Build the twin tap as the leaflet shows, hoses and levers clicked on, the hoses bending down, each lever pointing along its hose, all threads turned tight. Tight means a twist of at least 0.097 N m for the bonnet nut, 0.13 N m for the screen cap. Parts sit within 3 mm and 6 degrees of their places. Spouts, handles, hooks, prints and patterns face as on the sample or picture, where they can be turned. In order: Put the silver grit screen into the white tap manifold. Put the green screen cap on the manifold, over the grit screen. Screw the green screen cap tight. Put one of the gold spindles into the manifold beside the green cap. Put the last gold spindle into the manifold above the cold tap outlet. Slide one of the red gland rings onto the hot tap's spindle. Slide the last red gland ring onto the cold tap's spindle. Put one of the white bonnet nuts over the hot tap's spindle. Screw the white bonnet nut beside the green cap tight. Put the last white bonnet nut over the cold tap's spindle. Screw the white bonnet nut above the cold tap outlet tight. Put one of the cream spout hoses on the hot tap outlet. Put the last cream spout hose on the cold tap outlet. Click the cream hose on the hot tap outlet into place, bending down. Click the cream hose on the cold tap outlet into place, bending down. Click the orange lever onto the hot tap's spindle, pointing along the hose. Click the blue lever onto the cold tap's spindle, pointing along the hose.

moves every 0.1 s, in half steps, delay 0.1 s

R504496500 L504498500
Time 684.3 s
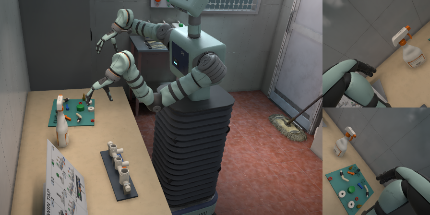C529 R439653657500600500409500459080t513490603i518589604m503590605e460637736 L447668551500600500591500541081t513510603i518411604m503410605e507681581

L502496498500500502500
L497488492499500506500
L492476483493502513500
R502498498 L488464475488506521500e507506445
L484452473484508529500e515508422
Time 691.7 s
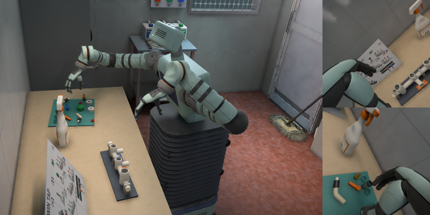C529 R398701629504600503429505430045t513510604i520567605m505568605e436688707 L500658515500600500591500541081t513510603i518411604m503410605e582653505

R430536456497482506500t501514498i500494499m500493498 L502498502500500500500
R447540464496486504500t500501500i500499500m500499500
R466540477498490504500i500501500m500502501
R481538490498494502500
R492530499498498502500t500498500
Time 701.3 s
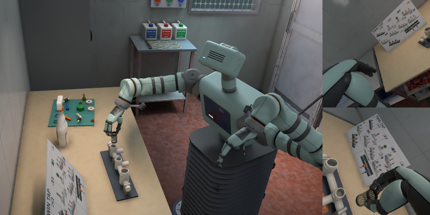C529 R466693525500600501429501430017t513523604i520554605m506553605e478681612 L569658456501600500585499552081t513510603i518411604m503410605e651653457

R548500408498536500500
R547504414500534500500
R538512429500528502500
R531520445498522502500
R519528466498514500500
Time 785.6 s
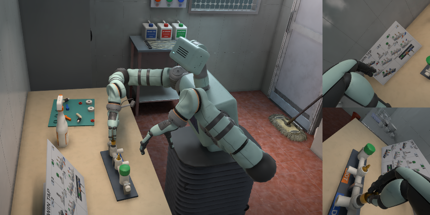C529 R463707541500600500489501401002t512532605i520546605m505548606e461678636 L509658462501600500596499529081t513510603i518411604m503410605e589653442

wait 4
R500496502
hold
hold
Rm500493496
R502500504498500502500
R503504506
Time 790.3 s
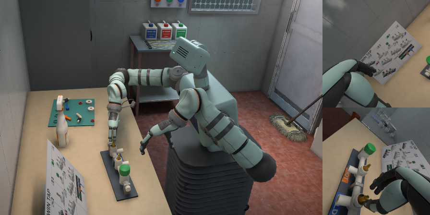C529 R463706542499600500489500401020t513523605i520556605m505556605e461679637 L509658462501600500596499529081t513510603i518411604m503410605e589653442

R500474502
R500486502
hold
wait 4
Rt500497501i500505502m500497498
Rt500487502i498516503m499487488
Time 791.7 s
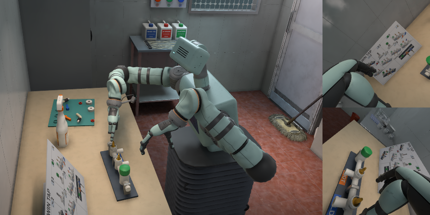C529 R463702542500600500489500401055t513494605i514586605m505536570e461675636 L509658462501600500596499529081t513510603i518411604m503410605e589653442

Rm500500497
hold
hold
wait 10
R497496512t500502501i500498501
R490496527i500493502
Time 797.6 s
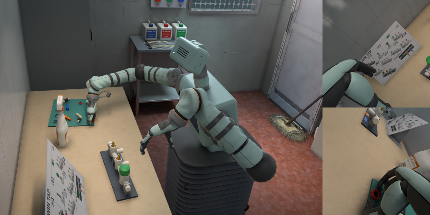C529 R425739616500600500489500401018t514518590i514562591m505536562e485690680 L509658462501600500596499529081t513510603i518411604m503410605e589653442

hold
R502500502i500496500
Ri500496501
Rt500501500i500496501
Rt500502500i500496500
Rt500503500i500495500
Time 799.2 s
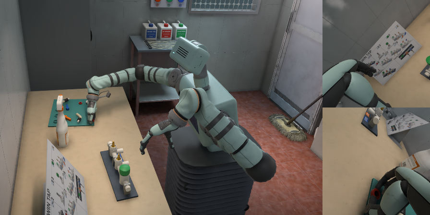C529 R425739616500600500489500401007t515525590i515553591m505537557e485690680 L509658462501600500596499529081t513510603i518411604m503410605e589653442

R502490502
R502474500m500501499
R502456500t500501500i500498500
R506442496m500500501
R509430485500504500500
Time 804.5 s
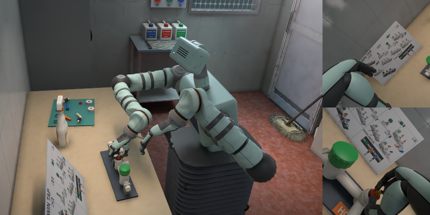C529 R471719519500600500409500459008t515525590i515553592m505537557e465670599 L509658462501600500596499529081t513510603i518411604m503410605e589653442

hold
hold
Rt499503499i501497498
hold
hold
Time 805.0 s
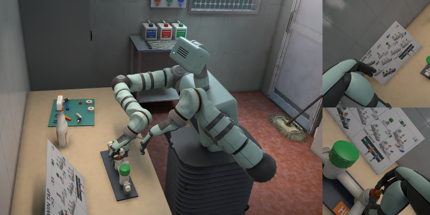C529 R471720519500600500409500459008t515525590i515553591m505537557e465671599 L509658462501600500596499529081t513510603i518411604m503410605e589653442

Ri500497499
Rm500500499
Rt500502500i500498500
Rt501500500i501500500m500500501
Rt500499500i500501500m500500501
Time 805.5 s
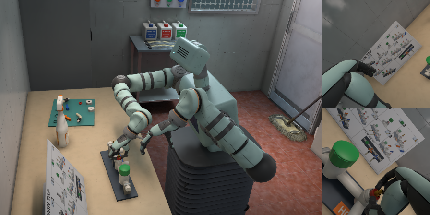C529 R471720519500600500409500459008t515524591i515553591m505537556e465671599 L509658462501600500596499529081t513510603i518411604m503410605e589653442

Rt500498500i500502500
Rt499497500i500502500
Rt499497500i500503500
hold
hold
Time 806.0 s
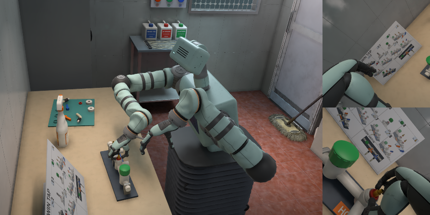C529 R471720519500600500409500459013t514521591i515556592m505537557e465671599 L509658462501600500596499529081t513510603i518411604m503410605e589653442

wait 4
R502492502
R502484502
R500470502
R500454504i500501500m500500501
R497444512500504500500i499501500m500499503
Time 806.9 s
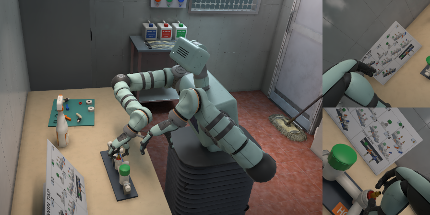C529 R471716519500600500409500459014t514520591i515557592m505537557e465669598 L509658462501600500596499529081t513510603i518411604m503410605e589653442

R492442525500508500500t500499500i499502500m500499504
R480452544500514500500m500500504
R469468563500520500500t500499500
R461482582500524500500e485484565
R456492592500528500500t500499500i500501500m500500501
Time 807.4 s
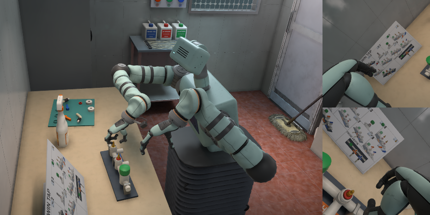C529 R467704528500600500405500469016t514520591i514559592m505537562e463658606 L509658462501600500596499529081t513510603i518411604m503410605e589652442

R454498596500530500500
R454498594502530500500t500499500
R454498596502532500500
R454498596502532500500t500499500i500501500e504494574
R454498596502530500500e507500578
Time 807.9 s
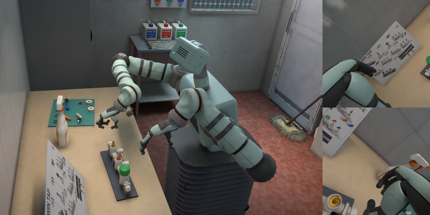C529 R454703553500600499400500496017t514518591i514560592m505537562e461653628 L509658462501600500596499529081t513510603i518411604m503410605e589653442

R454500596500530500500e512498573
R454502596500530500500e516500571
R454502596502530500500e518504567
R454504596502530500500
R454506594502530500500
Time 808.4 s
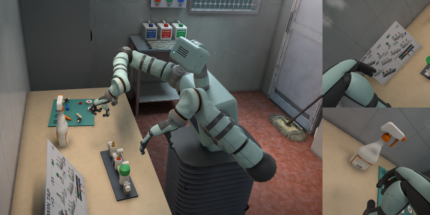C529 R440704580500600500403500525018t514518591i514561592m505537562e465653649 L509658462501600500596499529081t513510603i518411604m503410605e589653442

R454506594500530500500
R454508594500530502500
R456508594502530502500
R456508594502530500500
R454508594500530500500
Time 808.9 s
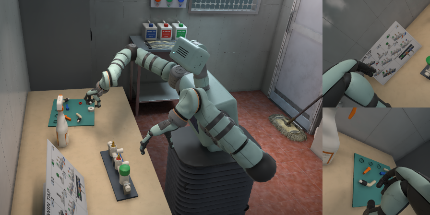C529 R427707605500600500414500551018t514518591i514561592m505537562e472654664 L509658462501600500596499529081t513510603i518411604m503410605e589653442

R454508594500530500500
R456508592502530502500
R456508592502530502500
R456506594500530502500
R456506594500528502500
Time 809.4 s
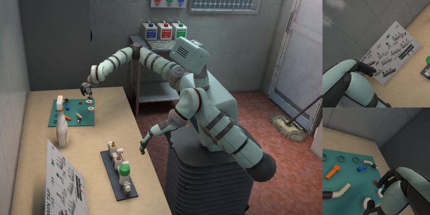C529 R414710631501600500432501574018t514518591i514561592m505537562e477656672 L509658462501600500596499529081t513510603i518411604m503410605e589653442

R456508592500528502500
R455510588502528500500
R464518573502524500500
R473524557500518502500
R483530536500512502500
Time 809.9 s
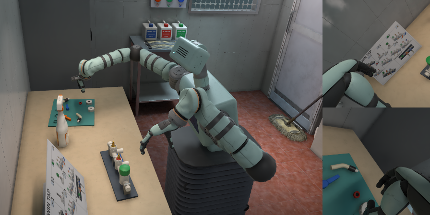C529 R402714655501600500454501589018t514518591i514561592m505537562e477659673 L509658462501600500596499529081t513510603i518411604m503410605e589653442

R492532519502506502500
R499526506
R500516502
R502506500
hold
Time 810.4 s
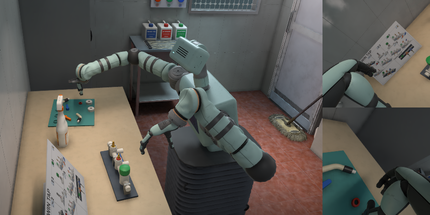C529 R399722661500600500459500591018t514518591i514561592m505537562e475663671 L509658462501600500596499529081t513510603i518411604m503410605e589653442

hold
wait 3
R502496498
hold
hold
hold
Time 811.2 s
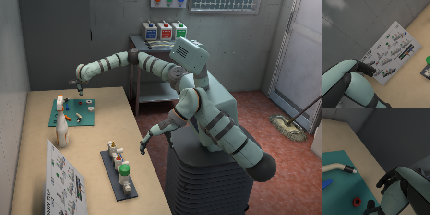C529 R399722660500600500459500591018t514518591i514561592m505537562e475663671 L509658462501600500596499529081t513510603i518411604m503410605e589653442

R504506500
R504514500
R502526500
R502538502
R504546502498500500500
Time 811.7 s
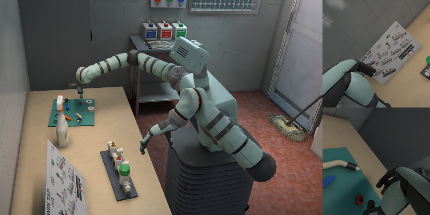C529 R399727660500600500459500591018t514518591i514561592m505537562e475665671 L509658462501600500596499529081t513510603i518411604m503410605e589653442

R502544500
R502540500
R502532500
R502520500
R502508500500500502500
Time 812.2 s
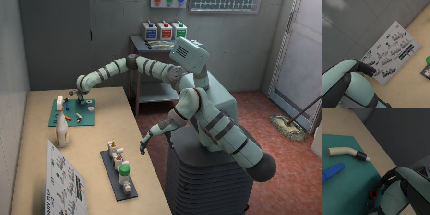C529 R399738660500600500459501591018t514518591i514561592m505537562e474670670 L509658462501600500596499529081t513510603i518411604m503410605e589653442

hold
hold
R502500500
Ri499500500
Rt500503500i500498500
Rt500505500i500495501
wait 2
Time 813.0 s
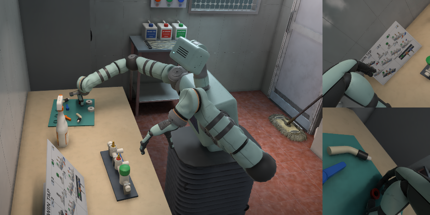C529 R399739660499600500459500591016t514520591i514560591m505537562e473671670 L509658462501600500596499529081t513510603i518411604m503410605e589653442

Ri501495500
Rt501501500i501495500
Rt501502500i501495500
Rt500503500i500495500
Rt500503500i500495500
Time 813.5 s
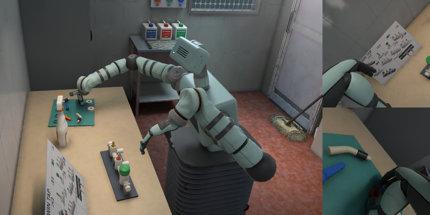C529 R399739661499600500459500591010t515523591i515555591m505537562e473671670 L509658462501600500596499529081t513510603i518411604m503410605e589653442

Rt500500499i500499499
Rt500502498i500497498m500500497
hold
Rt501503499i501496499
Rm500500497
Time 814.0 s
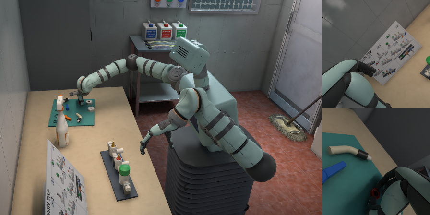C529 R399739660500600500459500591008t514524590i515553591m505537560e473671670 L509658462501600500596499529081t513510603i518411604m503410605e589653442

hold
Rt500503499m500500497
hold
Rm500500497
R502494502
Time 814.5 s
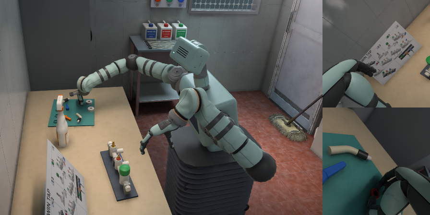C529 R399739660500600500459500591007t515525590i515553591m505537556e473671670 L509658462501600500596499529081t513510603i518411604m503410605e589653442

R502484502
R502466500
R504450498
R505438494500498500500
R513434483500494500500
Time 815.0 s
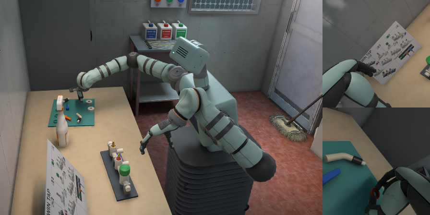C529 R399731660500600500459500591007t515525590i515553591m505537554e474668671 L509658462501600500596499529081t513510603i518411604m503410605e589653442

R521438464500486500500e509466507
R529446445500480500500
R538456431500474498500
R545464418500468498500
R549468414500468500500
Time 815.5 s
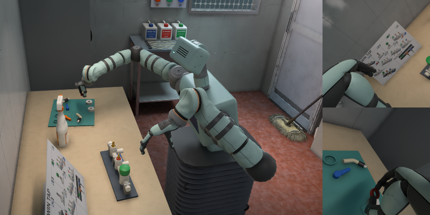C529 R407717646500600500443500582007t515525590i515553591m505537554e477660674 L509658462501600500596499529081t513510603i518411604m503410605e589653442

R549468412500468500500
R547468412500466498500
R547468412498466498500
R549472412498466498500
R549474412500466498500
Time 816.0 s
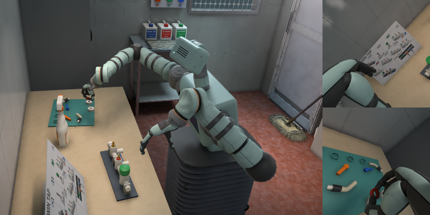C529 R420709622499600500420500560007t515525590i515553591m505537554e477656673 L509658462501600500596499529081t513510603i518411604m503410605e589653442

R549480410500466498500
R549488410498466498500
R551494409498466500500
R551496409500466500500
R549496410500466498500
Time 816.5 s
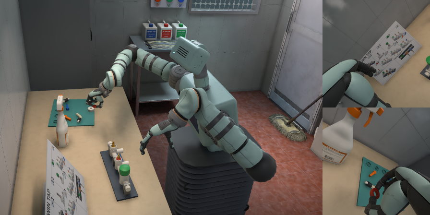C529 R433706597500600500405500531007t515525590i515553591m505537554e471655664 L509658462501600500596499529081t513510603i518411604m503410605e589653442

R549498412498466498500
R551498411498464500500
R551496409498464500500
R551496409498466500500
R551498411498466500500
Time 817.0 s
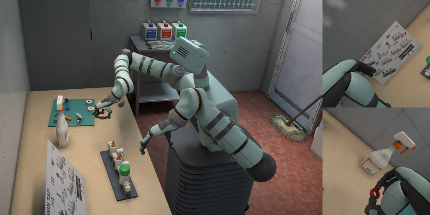C529 R447706571500600500400500498007t515525590i515553591m505537554e464656648 L509658462501600500596499529081t513510603i518411604m503410605e589653442

R549498412500466498500
R549498412500466498500
R545502420498468500500
R538508433498472500500
R528516451498480500500
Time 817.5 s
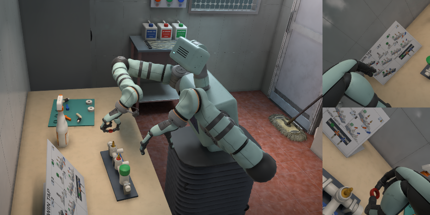C529 R459707547500600501405500468007t515525590i515553591m505537554e460659628 L509658462501600500596499529081t513510603i518411604m503410605e589653442

R520520470498488500500
R511518487498494500500
R504512498
hold
hold
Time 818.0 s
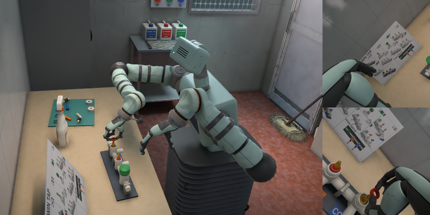C529 R463711541500600500408500460007t515525590i515553591m505537554e460664621 L509658462501600500596499529081t513510603i518411604m503410605e589652442

hold
hold
R500498504
R501498506
hold
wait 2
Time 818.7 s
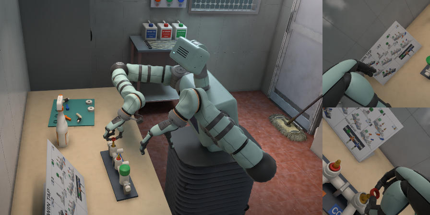C529 R463712541500600500408500460007t515525590i515553591m505537554e460664622 L509658462501600500596499529081t513510603i518411604m503410605e589653442

R502500502
R502502502
R500504502500498500500
R500506502
R502508502
R502508502
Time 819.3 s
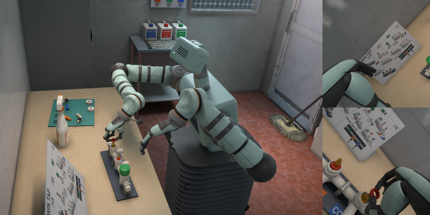C529 R462713541500600500409500459007t515525590i515553591m505537554e460666622 L509658462501600500596499529081t513510603i518411604m503410605e589653442

R502508502
R500508502
R500508502
R502508504
R502508504
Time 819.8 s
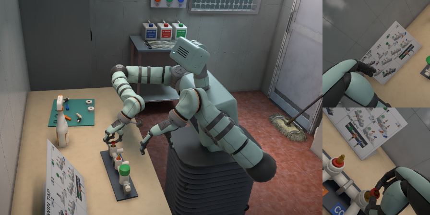C529 R463716541500600500409500459007t515525590i515553591m505537554e460668622 L509658462501600500596499529081t513510603i518411604m503410605e589653442

R500508502
R500506502
R502506502t501503500i500496499
R502504502
hold
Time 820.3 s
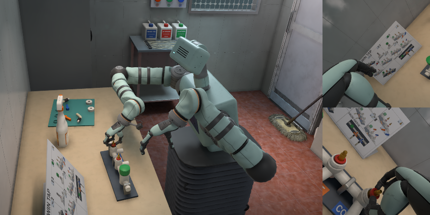C529 R463719541500600500409500459007t515525590i515553591m505537554e460670622 L509658462501600500596499529081t513510603i518411604m503410605e589653442

hold
hold
Rt500502499i500498499
Rt500500499i500499500
Rt500499500i500501500
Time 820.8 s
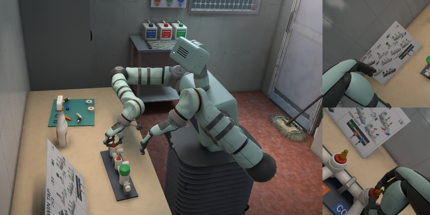C529 R463720541500600500409500459008t515524591i515552591m505537554e460670622 L509658462501600500596499529081t513510603i518411604m503410605e589653442

Rt500498500i500502500
Rt500497500i500502499
Rt500497500i500503499
Rt499497500i499504500m500500502
Rt499499500m500500505
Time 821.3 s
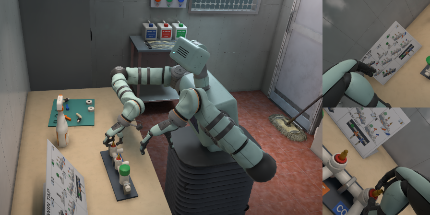C529 R463719541500600500409500459012t515521591i515555591m505537554e460670622 L509658462501600500596499529081t513510603i518411604m503410605e589653442

Rm500500505
Ri500501500m500500505
hold
hold
R502492502
